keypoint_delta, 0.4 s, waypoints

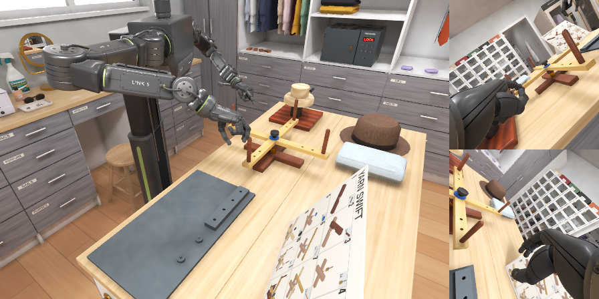R 28 387 662, 24 96 -15, 97 -24 6, 30, tips 13 18 105, 20 60 106, 6 61 106, -8 33 56, -18 33 50. L 105 518 1232, 22 89 -40, -65 44 62, 0, tips 28 -66 79, 24 -92 102, 4 -33 54, -8 -32 49, -18 -32 46. Base. Camera 629, -1 54 84, 100 1 0

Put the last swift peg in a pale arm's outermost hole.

R486517476509499496500498489t500500500i500500500m500500500r500500500l500500500 L500500500t500500500i500500500m500500500r500500500l500500500 B500500500
